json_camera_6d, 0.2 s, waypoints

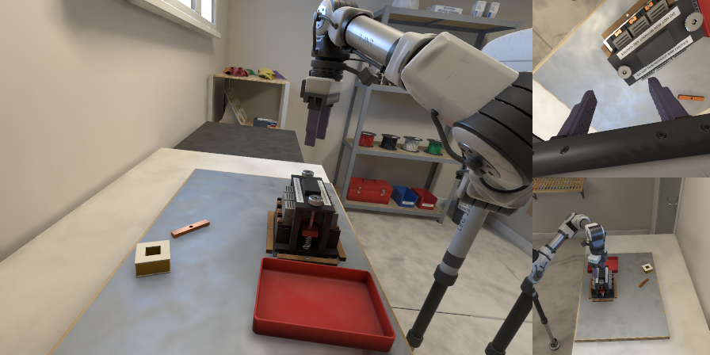R 108 -89 596, -10 92 38, -44 30 -85, 70. Base. Camera 364, 10 -92 -38
{"arm": {"position": [0.108, -0.089, 0.596], "rotation": [0.891, 0.253, -0.378, -0.443, 0.298, -0.845], "gripper": 0.070}, "base": [0.000, 0.000, 0.000]}

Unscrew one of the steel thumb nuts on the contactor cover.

{"arm": {"position": [0.107, -0.076, 0.602], "rotation": [0.866, 0.268, -0.421, -0.489, 0.284, -0.825], "gripper": 0.037}, "base": [0.000, 0.000, 0.000]}
